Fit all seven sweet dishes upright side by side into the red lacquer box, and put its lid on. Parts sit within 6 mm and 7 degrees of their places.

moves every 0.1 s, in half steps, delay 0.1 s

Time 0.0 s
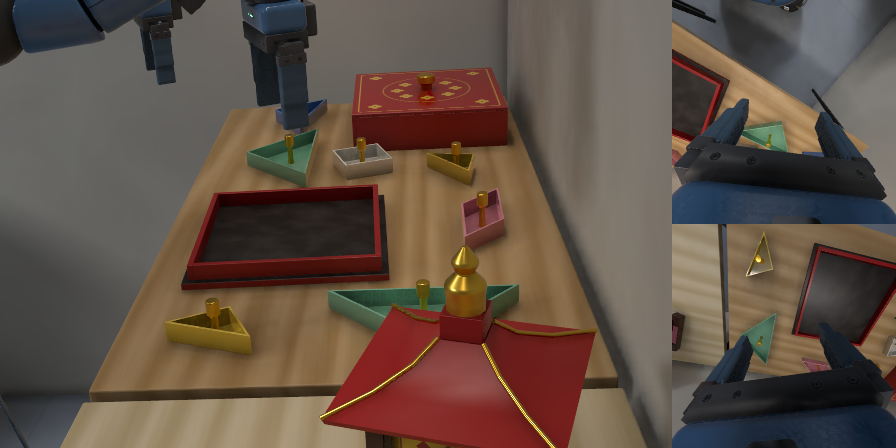C524 R479580513500600500465500594094e404545497 L421596628500600500465500594094e349553599

hold
R500506500 L500506500
R500520500e500518500 L500520500e500518500
R499534499e500536500 L500534500e500536500
R500540500e500544500 L500540500e500544500
R500536500e501540501 L500536500e500542500
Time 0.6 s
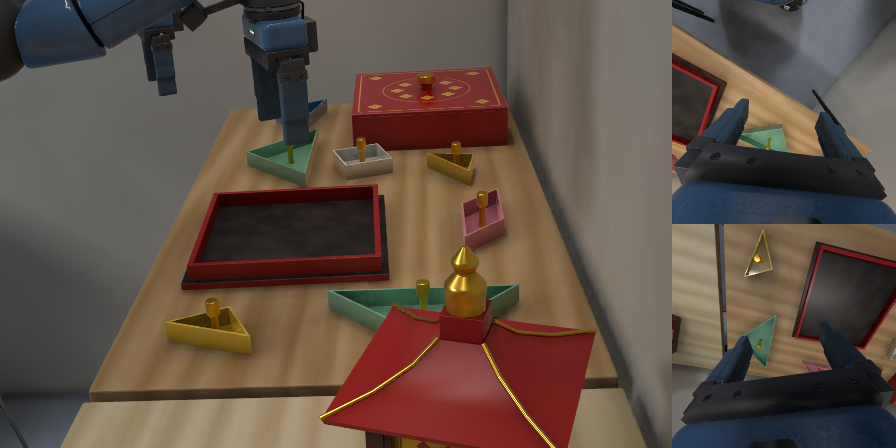C524 R479586513500600500465500594094e404549497 L421601628500600500465500594094e349557599

R499524501e500530500 L500524500e500530500
hold
R500500500
hold
hold
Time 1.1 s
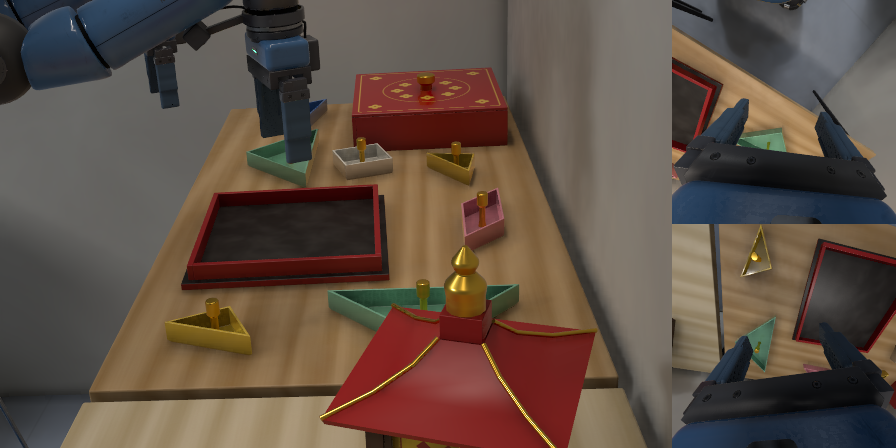C524 R479590513500600500465500594094e405555497 L421606628500600500465500594094e349563599

hold
R487516490500494500484
R475534480500486500500
R461550469500478500500
R451562459500472500500
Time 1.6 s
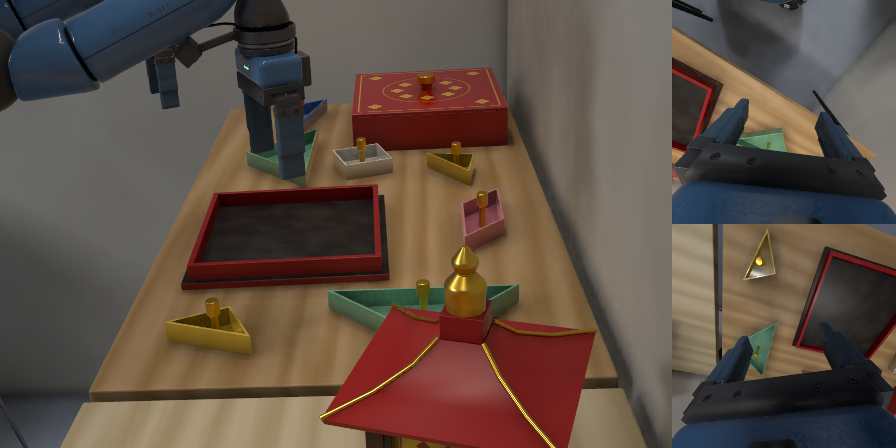C524 R474597509500600500456500590084e398559494 L422606628500600500465500594094e349563599

R446572455500468500500
R446574455500468500500
R448572459500470500500
R452566463500472500500
R462556470500478500500
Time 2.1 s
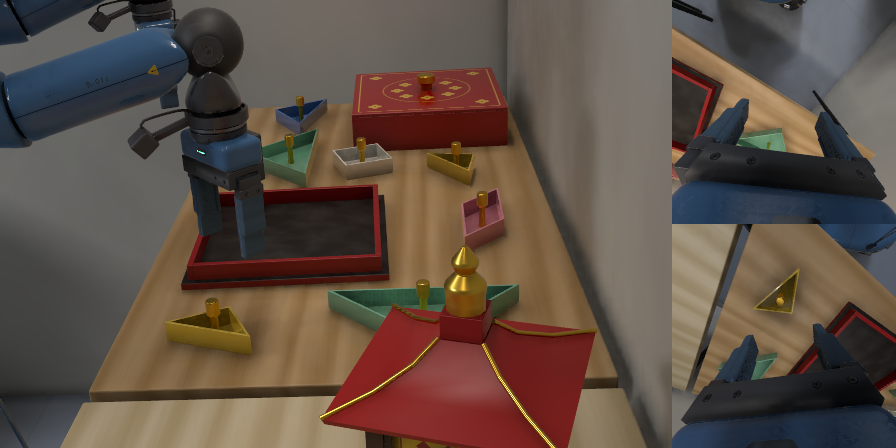C524 R461616498500600500434500575078e384565489 L421606628500600500465500594094e349563599

R472548477499484499500
R483538486499490499500
R492524491500496500500
R496512496500498500500
hold
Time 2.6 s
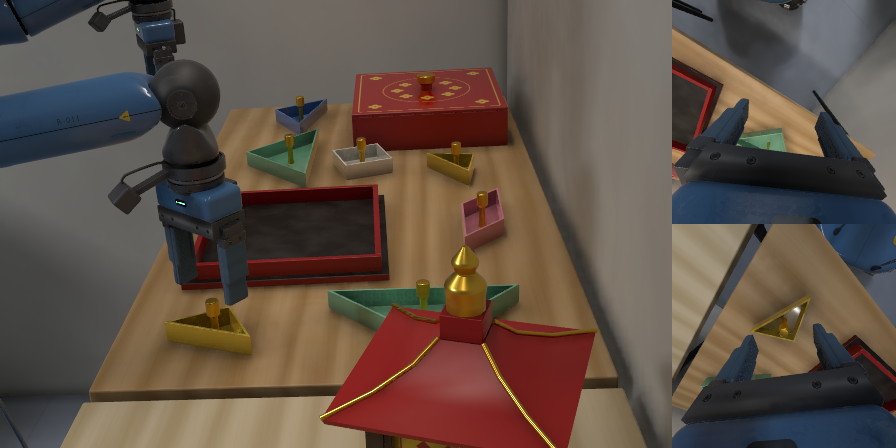C524 R455626494500600500425500566078e375567488 L421606628500600500465500594094e349563599

hold
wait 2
R500522500500500500460
R500542500500500500460
R500538500500500500460
R500524500
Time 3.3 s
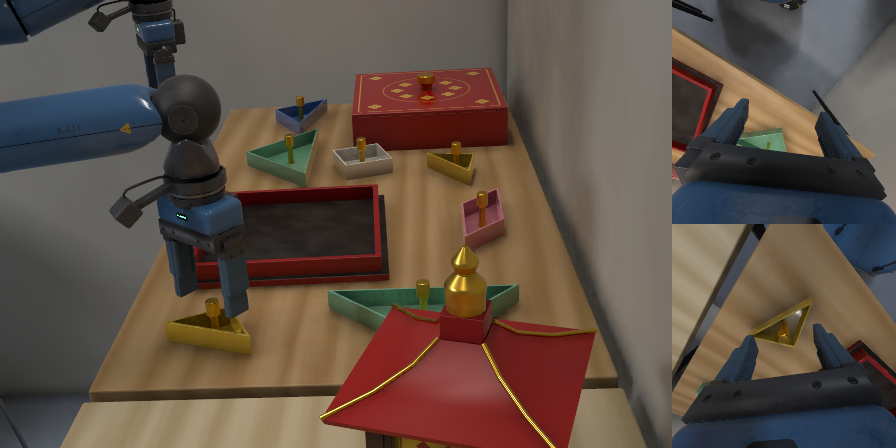C524 R455632494500600500425500566078e376567488 L421606628500600500465500594094e349563599

R500512500
hold
hold
hold
R499500501500500500460
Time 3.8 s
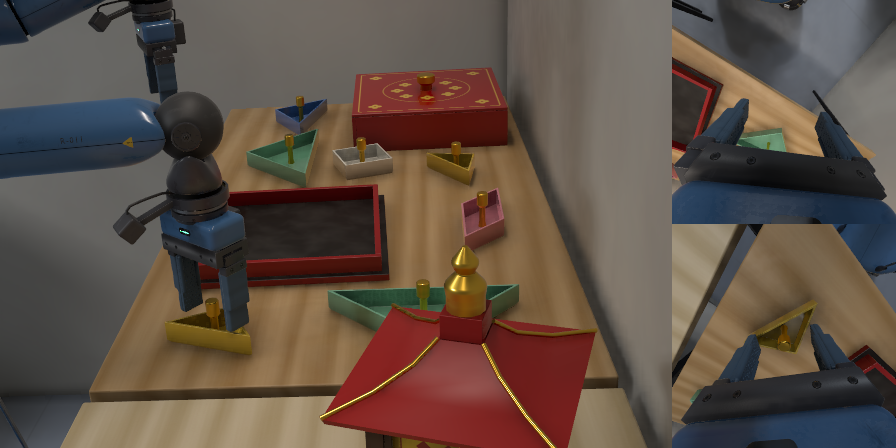C524 R455635494500600500425500566057e376567488 L421606628500600500465500594094e349563599

R499500501500500500460
R500500500500500500462
R500496500
R500476503
R500452511500498500500
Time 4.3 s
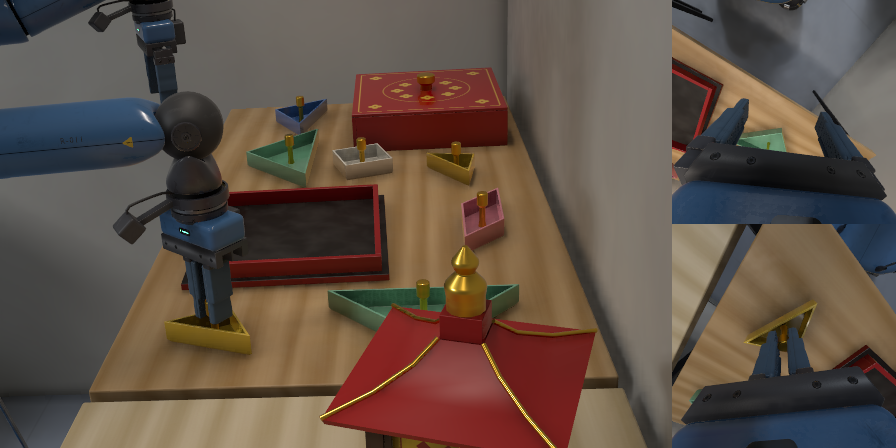C524 R455634494500600500425500566015e376567488 L421606628500600500465500594094e349563599

R503436537500490500500
R507432564500482500500
R510450589500478500500
R510474603501474501500
R510490606501472501500
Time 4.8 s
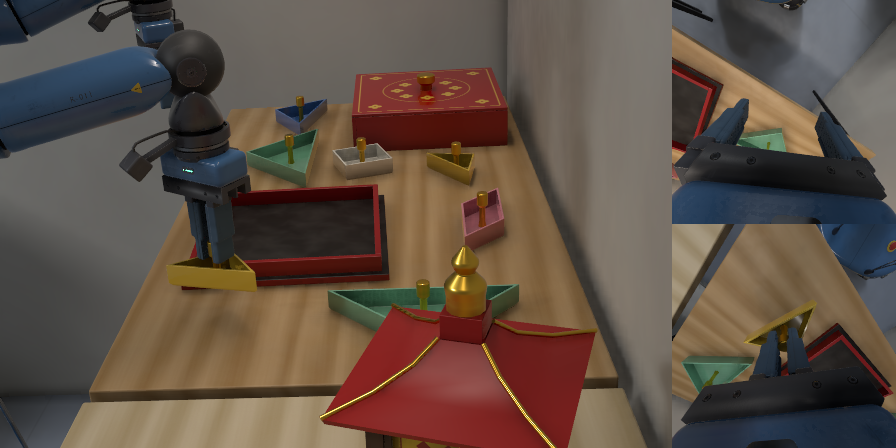C524 R457619510500600500416501555015e380566493 L421606628500600500465500594094e349563599

R510500600500474500500
R510506586500478500500
R505508568501484501500
R503512545503490500500
R501512527501492499500
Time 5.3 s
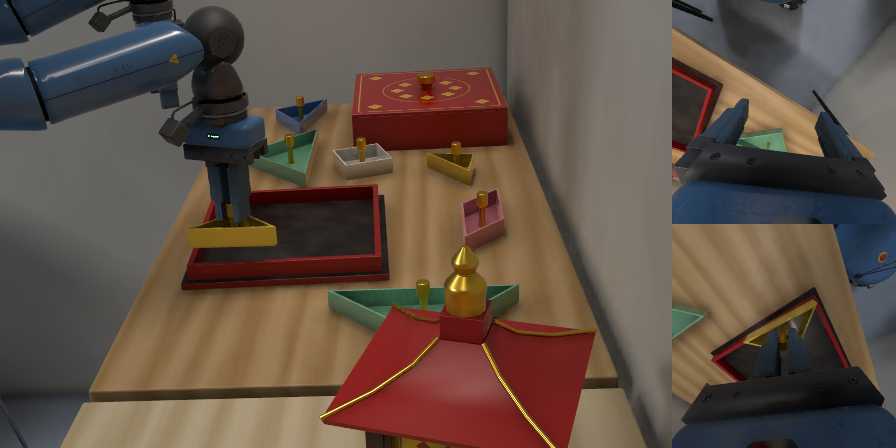C524 R459620534499600500407500537015e387563501 L421606628500600500465500594094e349563599

R500508511 L499500499
R500502503
hold
hold
R501504499
R501510499
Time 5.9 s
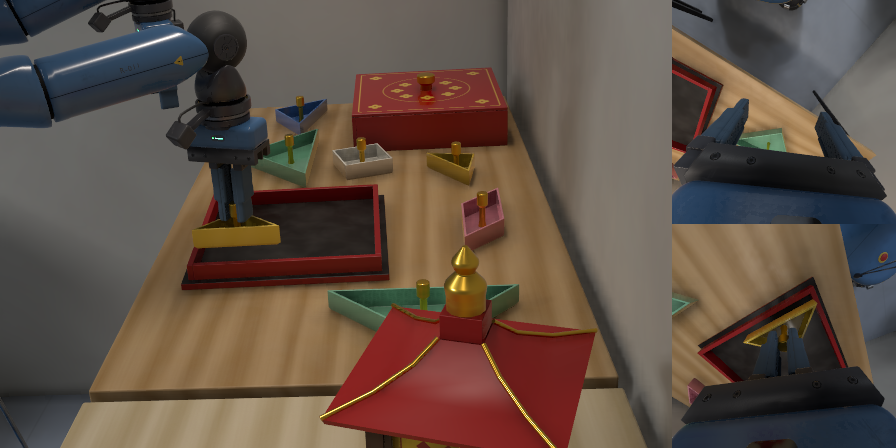C524 R459622536500600500406500534015e387562501 L421606628500600500465500594094e349563599

R501514499
R500518500
R500522500
R500524500
R499522499
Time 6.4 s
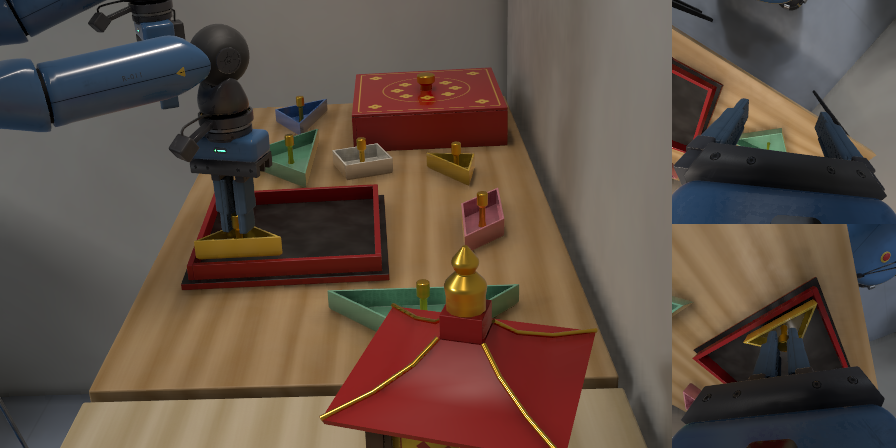C524 R460627536500600500406500534015e388562502 L421606628500600500465500594094e349563599

R499520499
R499514496
R500510497
hold
hold
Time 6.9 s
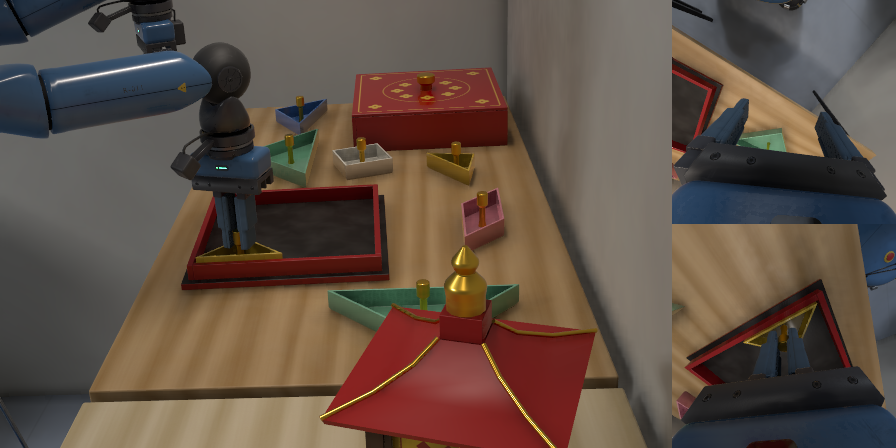C524 R459632536500600500406500534015e388562501 L421606628500600500465500594094e349563599

R500500500500500500540
R500502500500500500540
R500502500500500500540
R499502499500500500540
R500500500500500500540
R500494500500502500540
R501476490500508500532
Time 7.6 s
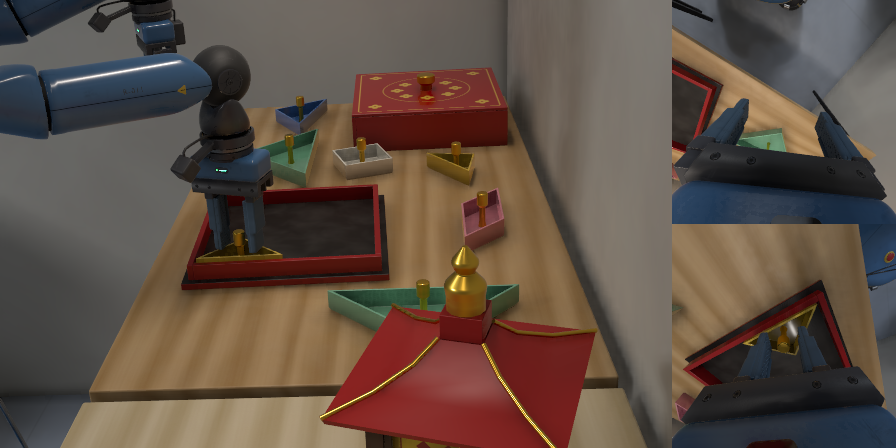C524 R459632536500600500406500534053e388562501 L421606628500600500465500594094e349563599

R504462476500518500500
R513462453500538500500
R520470432500556500500
R523480421500564500500
R524490417500566500500
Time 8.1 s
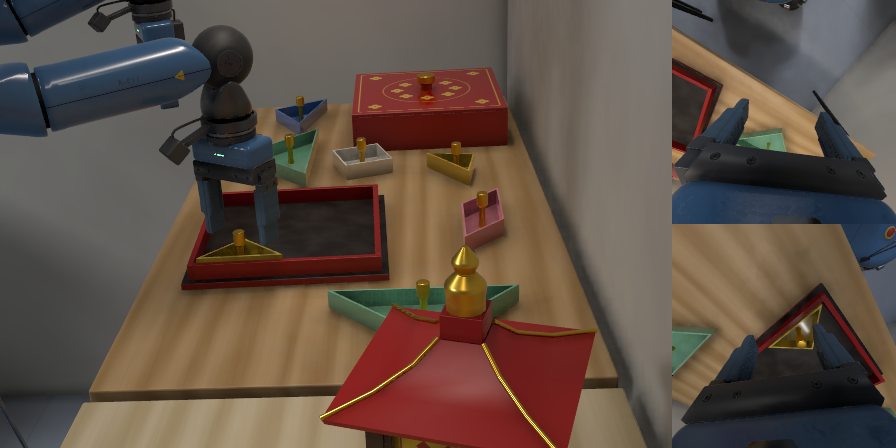C524 R462624526500600500419500559078e387563498 L421606628500600500465500594094e349563599

R524496417500568500500
R524498419499568501500
R523502421499564501500
R521506425499560499500
R517508435499554499500
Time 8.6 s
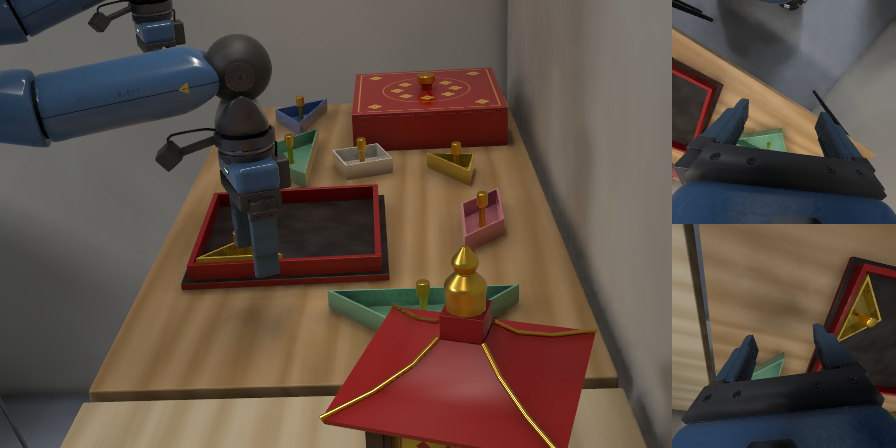C524 R470623501500600500477499597078e391562490 L421606628500600500465500594094e349563599

R516510448500544500500
R511512463500530500500
R504514479499516499500
R500508492499508499500
R499502499500502500500
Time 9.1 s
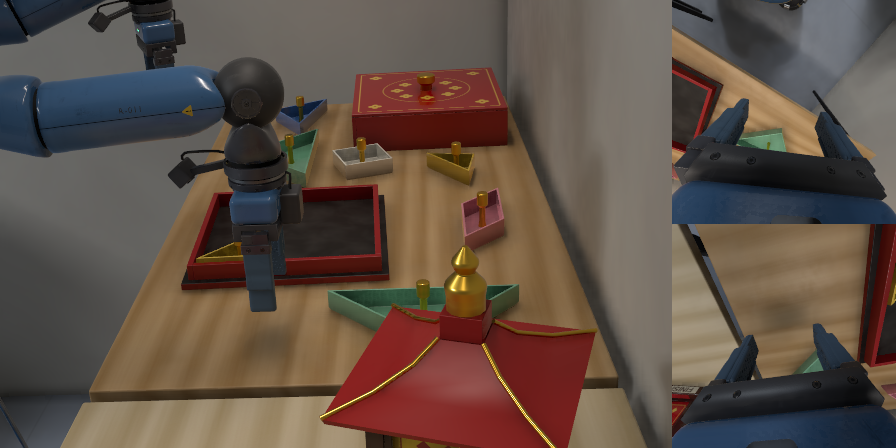C524 R473626490500600500508500600078e393562487 L421606628500600500465500594094e349563599

R500500500
hold
hold
B502501499
B505503496
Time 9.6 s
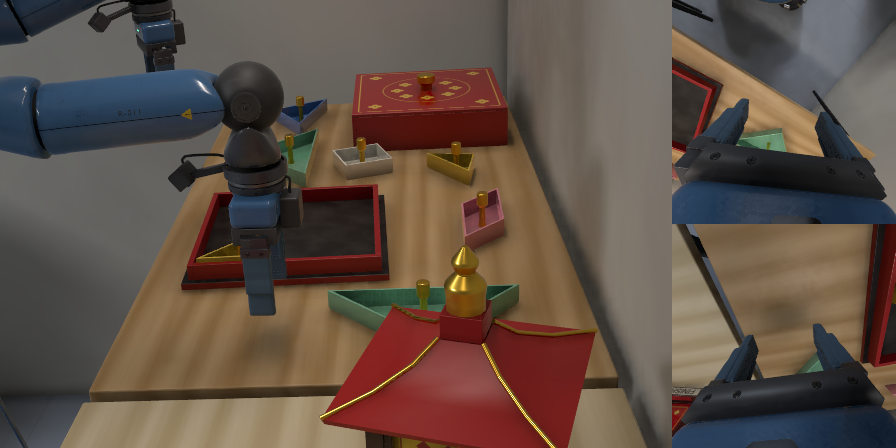C524 R473626490500600500509500600078e393562487 L422606628500600500465500594094e349563599

B509506494
B512508491
B516510489
B519512487
R501500501 B522514485
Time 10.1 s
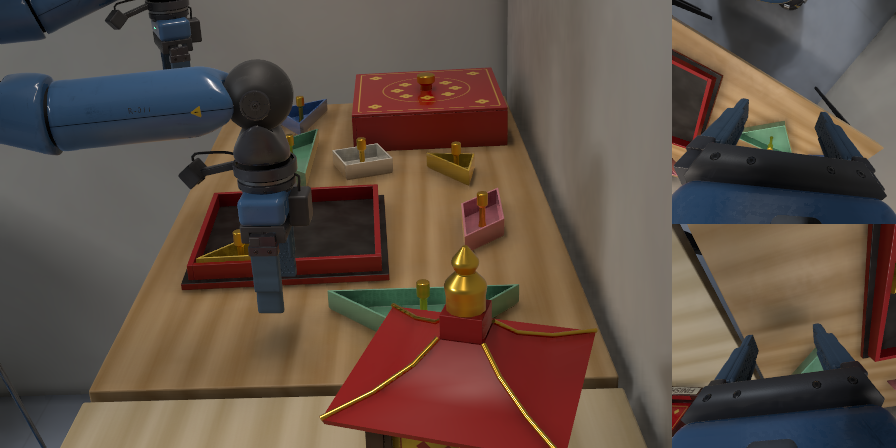C524 R476626491500600500512500599078e396562490 L429606631500600500468500595094e354563603

B524516483
B527517481
B530518479
B532519478
B533521477
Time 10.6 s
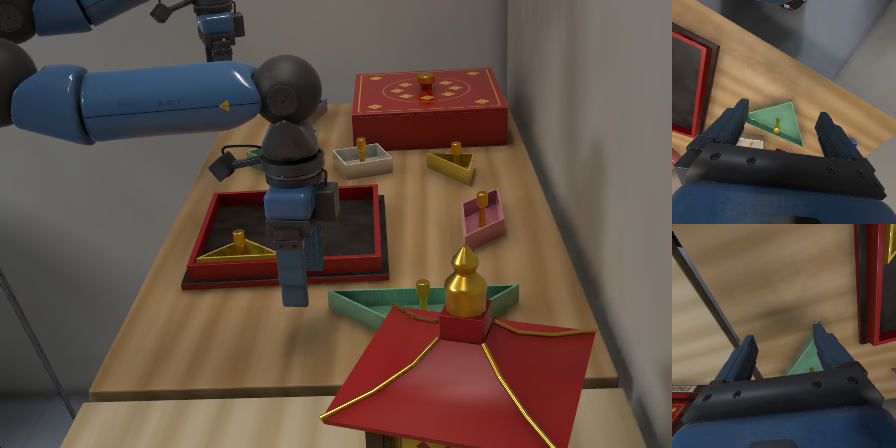C524 R485626494500600500520500598078e405562500 L449606637500600500476500597094e374563616

B534522476
B535522475
B536522474
B537523474
B537523475
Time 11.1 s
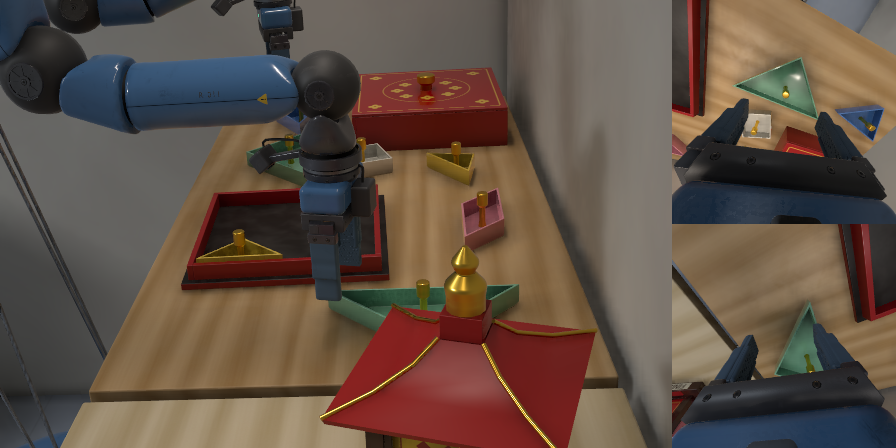C524 R495626496500600500529500596078e417562510 L474606642500600500486500599094e397563629

B536522475
B535521475
B534521476
B532520477
B530519478
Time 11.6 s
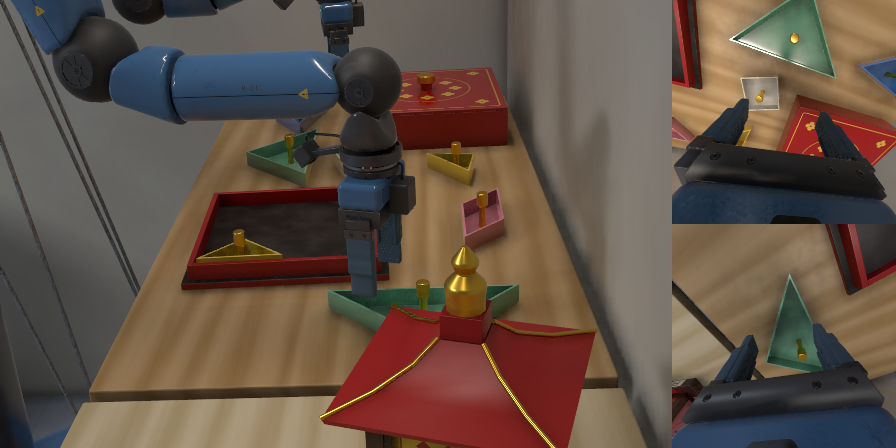C524 R506626497500600500538500592078e429562519 L499606644500600500495500600094e421563639

B528518480
B526517482
B524515484
B521513485
B517511487
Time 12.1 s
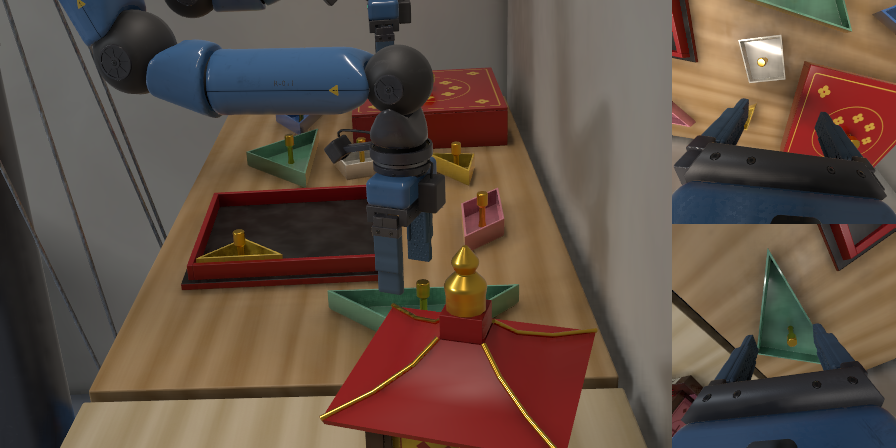C524 R514626497500600500545500590078e439562524 L517606645500600500502500600094e439563644

B514509490
B511507493
B507505495
B503502497
hold
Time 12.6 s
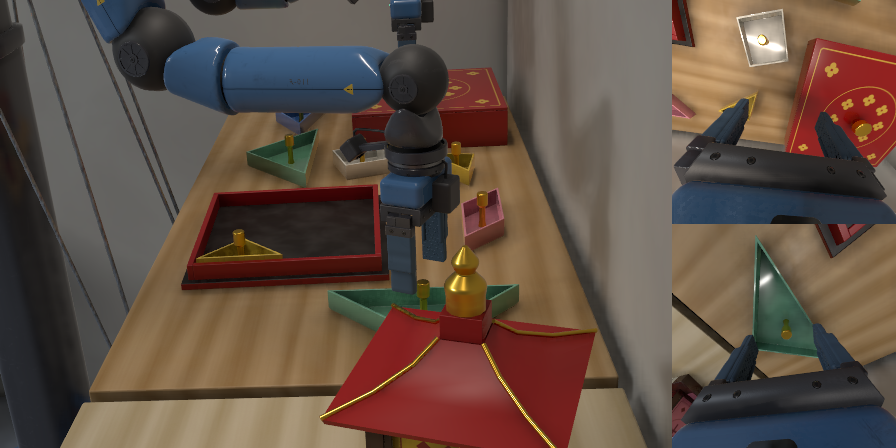C524 R517626497500600500547500588078e442562526 L524606644500600500505500600094e445563646

hold
hold
hold
hold
hold
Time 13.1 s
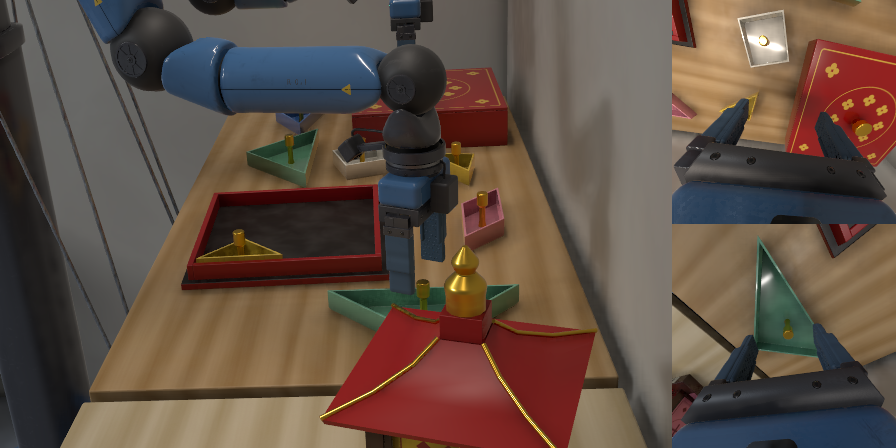C524 R516626497500600500547500588078e442562526 L523606644500600500505500600094e445563646

R503522503500500500460
R506542506500500500460
R504538504500500500460
R501524501
R500512500500500500460
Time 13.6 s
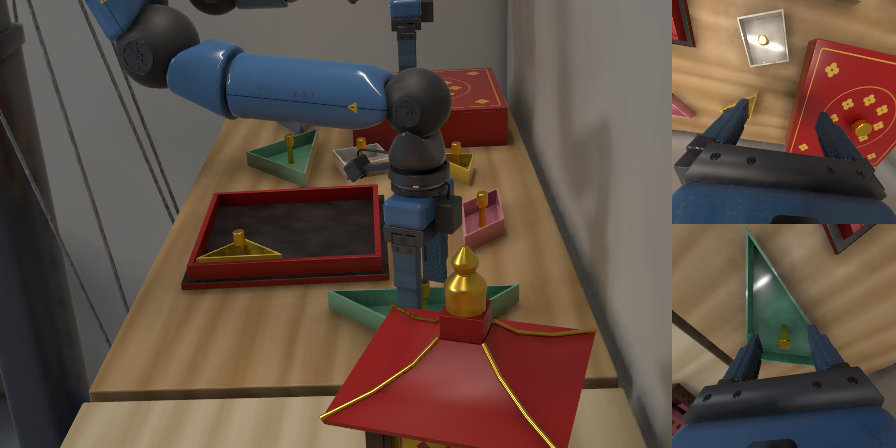C524 R517634498500600500547500588050e444561526 L523606644500600500505500600094e445563646

R500502500500500500460
R500498500500500500465
hold
hold
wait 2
R499496501
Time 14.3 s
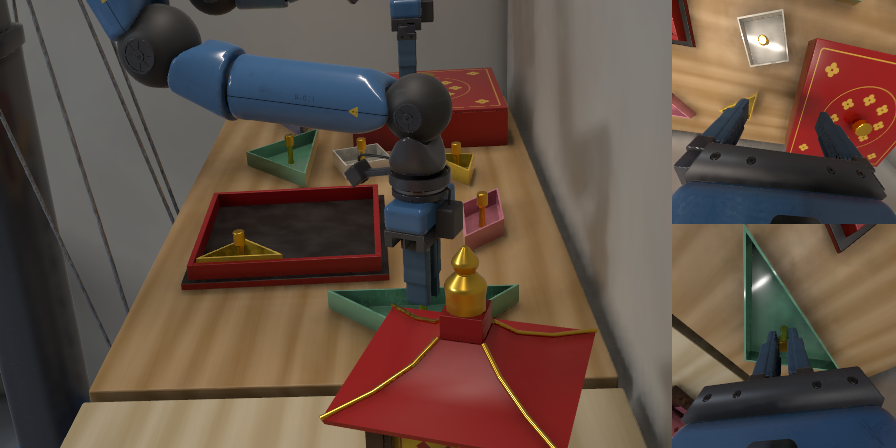C524 R517635498500600500547500588015e444561525 L523606644500600500505500600094e445563646

R496474504500498500500
R489448511500492500500
R470430530500478500500
R449428551500464500500
R435444565500452500500
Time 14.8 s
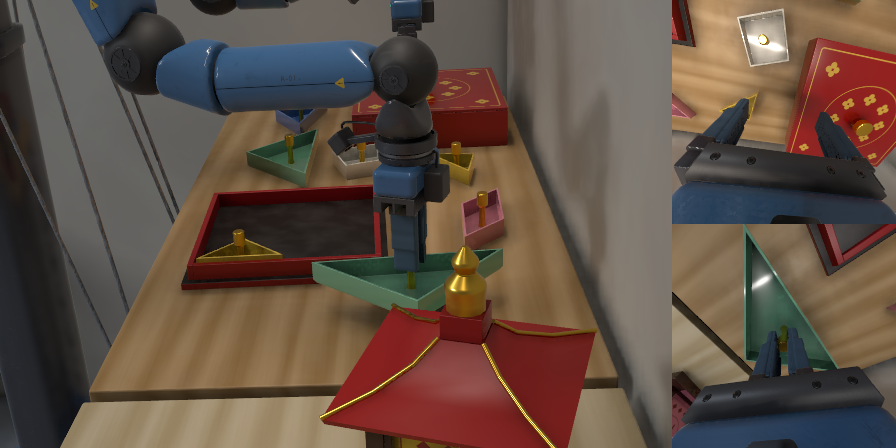C524 R511621504500600500532500595015e435565530 L524606644500600500505500600094e445563646

R428464575500446500500
R425480578500446500500
R425490578501444501500
R423496576500442503500
R423498576500444500500
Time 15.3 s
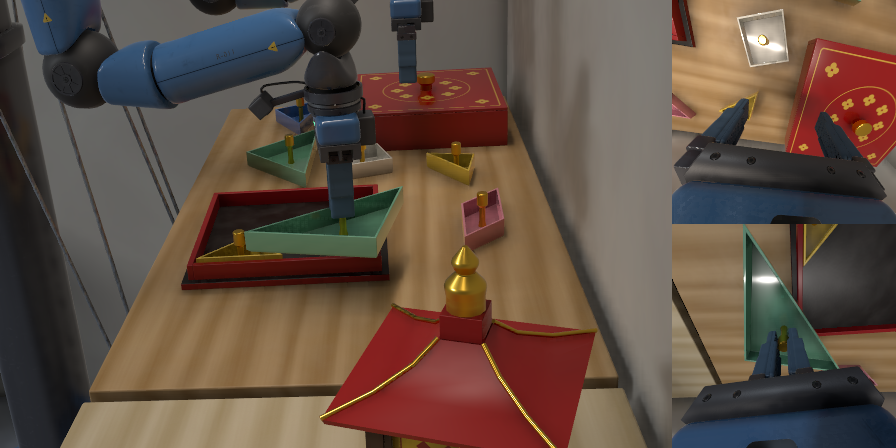C524 R490615525500600499479501598015e412569538 L523606644500600500505500600094e445563646

R423500579501444501500
R423500579501444501500
R423500579501444501500
R425500578501444501500
R428500575500446500500
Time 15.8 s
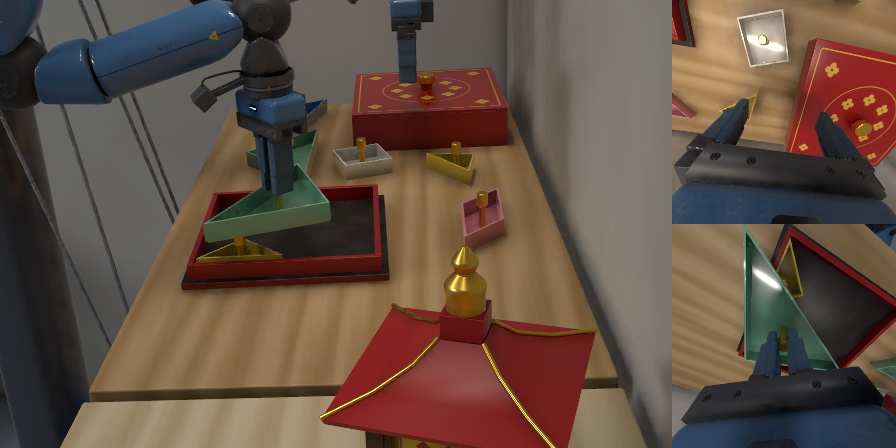C524 R469615547500600499432500573015e391568537 L523606644500600500505500600094e445563646

R430502572501448499500
R440512562503456500500
R453522547501466501500
R474528525501482501500
R494528508501494501500
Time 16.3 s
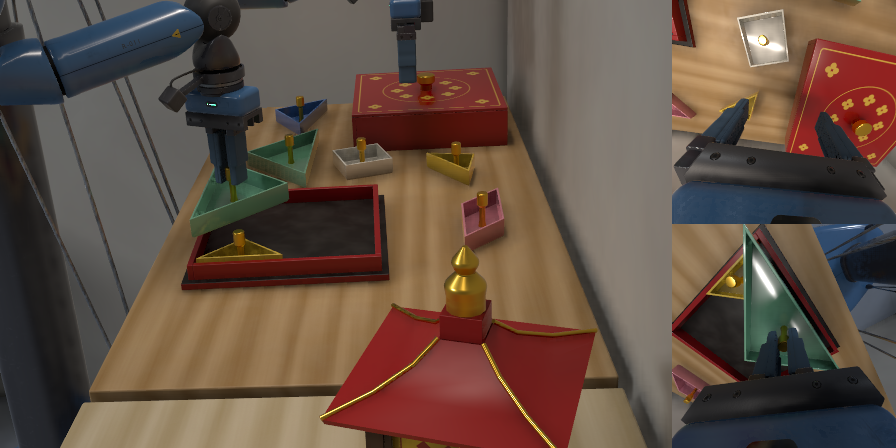C524 R455619561500600500410500544015e382565528 L523606644500600500505500600094e445563646

R500518503
hold
hold
R499498499
hold
R500504500
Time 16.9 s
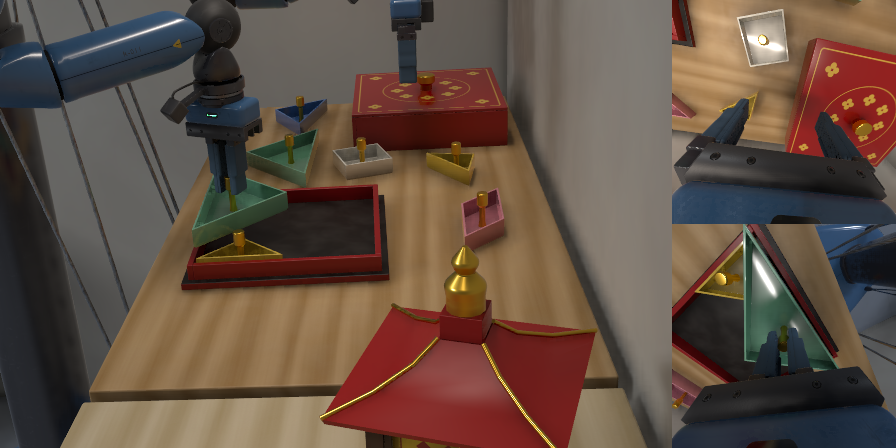C524 R455622561500600500410500544015e382565528 L523606644500600500505500600094e445563646

R500510500
R500514500
R500518500
R500520500
R500522500
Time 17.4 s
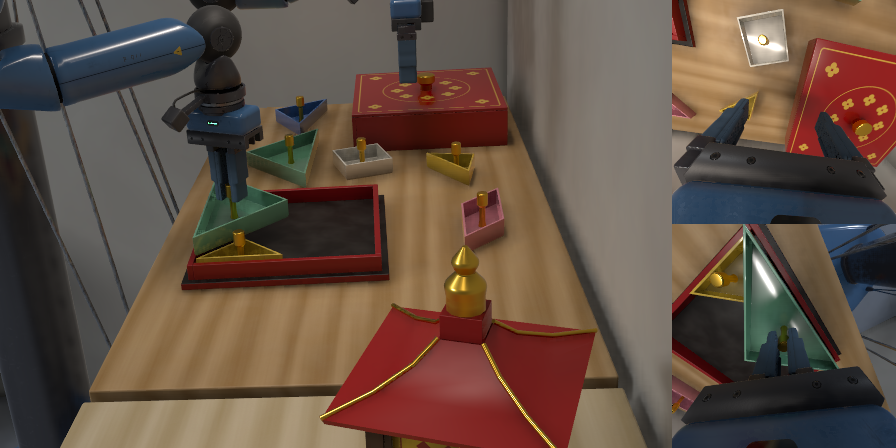C524 R455625561500600500410500544015e382565528 L523606644500600500505500600094e445563646

R499522499
R497520500
R497516500
R497510500
hold
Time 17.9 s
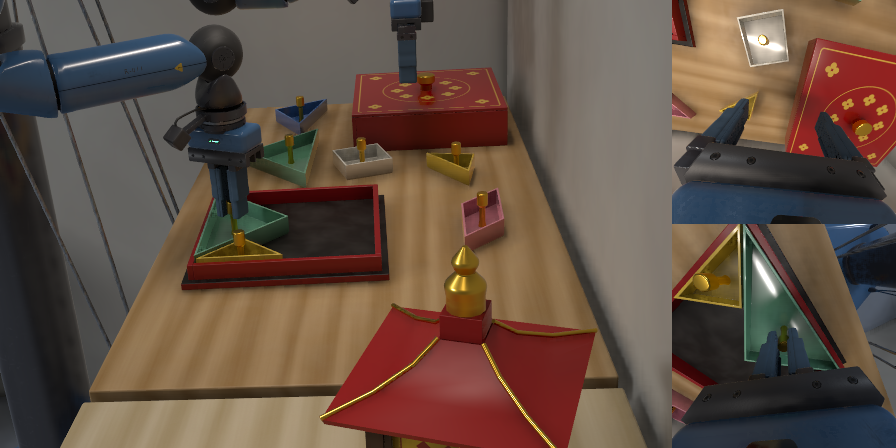C524 R454631561500600500410500544015e382565528 L523606644500600500505500600094e445563646

hold
hold
R500502500500500500540
R500502500500500500540
R500502500500500500540
R500502500500500500540
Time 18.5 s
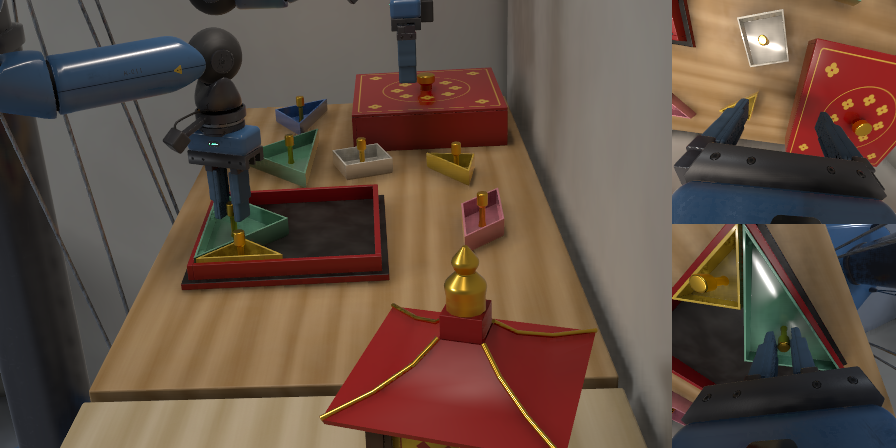C524 R454632561500600500410500544036e382565527 L523606644500600500505500600094e445563646

R500500500500500500540
R503494500500500500527
R510476499500502500500
R524460501500508500500
R559460503499516499500
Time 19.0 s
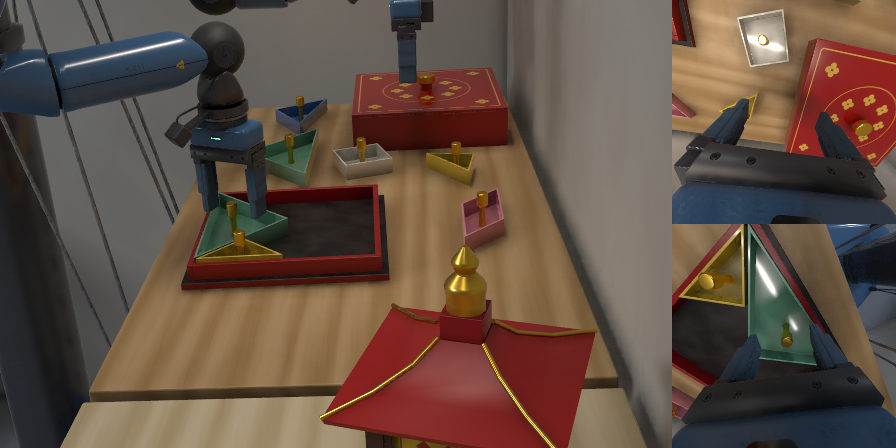C524 R456629561500600500411500545076e383565528 L523606644500600500505500600094e445563646

R593468503500524500500
R610482503500530500500
R616494503500532500500
R617500502500530500500
R616498503500530500500
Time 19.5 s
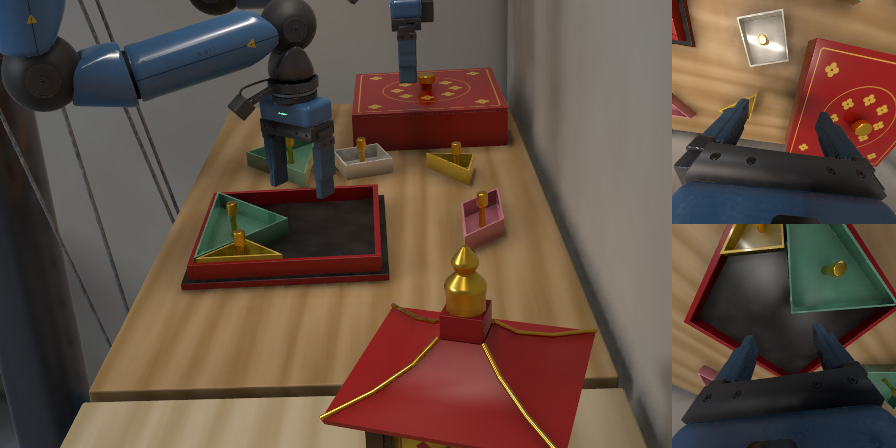C524 R487623562500600500427500568078e410569540 L523606644500600500505500600094e445563646

R615498505499530499500
R616498503499532499500
R615500502500532500500
R616500503500530500500
R612502505500528497500
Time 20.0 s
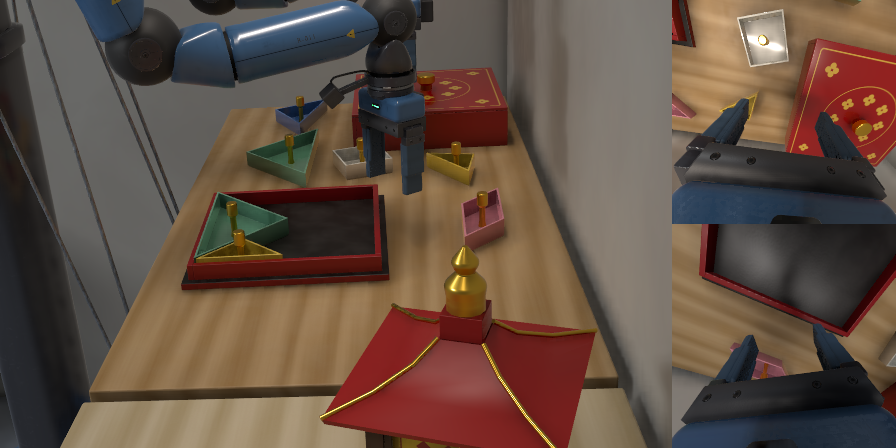C524 R519623563499600500451500587078e441563546 L523606644500600500505500600094e445563646

R607504503500528497500
R590506503499524499500
R572506502499520499500
R549510502501514499500
R528512500501508499500
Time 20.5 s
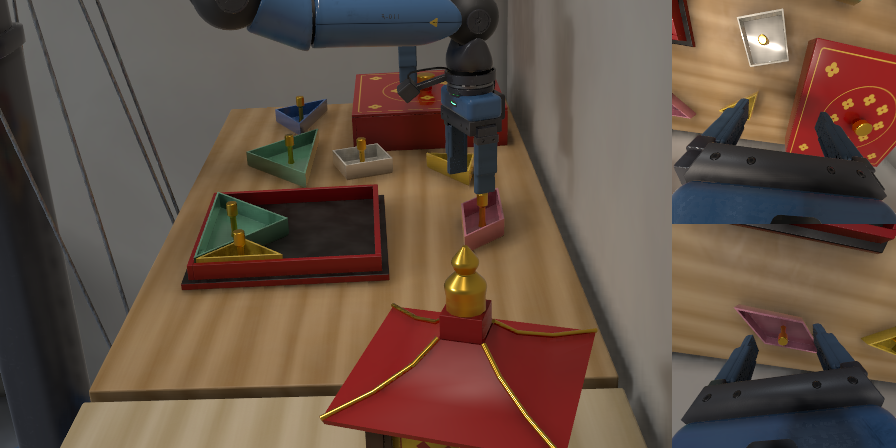C524 R542625564499600500471500596078e466547550 L523606644500600500505500600094e445563646

R511508500
hold
hold
hold
hold
